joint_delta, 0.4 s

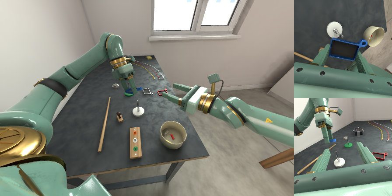R joints 107 21 -100 99 -130 -4 38, 545 149 206, 16 98 -12, 99 -16 4, 71. L joints 75 65 -36 102 -126 135 -23, 494 332 160, -6 -40 -91, -17 -90 40, 64. Torso joints 170. Camera 217 48 449, 63 42 -65, 56 -83 0

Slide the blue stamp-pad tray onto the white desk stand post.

R625458380490550489577500 L542543403585369521517490
